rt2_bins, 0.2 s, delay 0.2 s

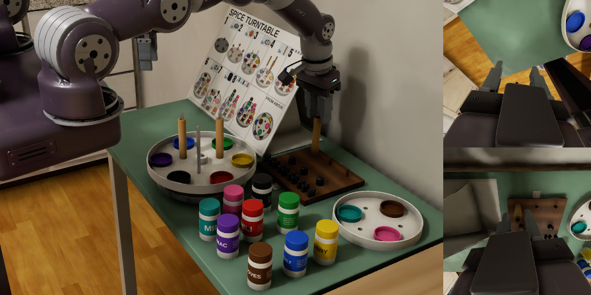R 650 -174 122, 17 0 -99, 4 -100 0, 33. L 410 197 200, 1 0 -100, -67 -74 0, 60. Base. Camera -275 -1000 704, 53 69 -48, 79 -61 0

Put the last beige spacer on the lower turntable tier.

0 128 128 120 128 128 128 166 128 128 128 128 128 128 93 128 128 128
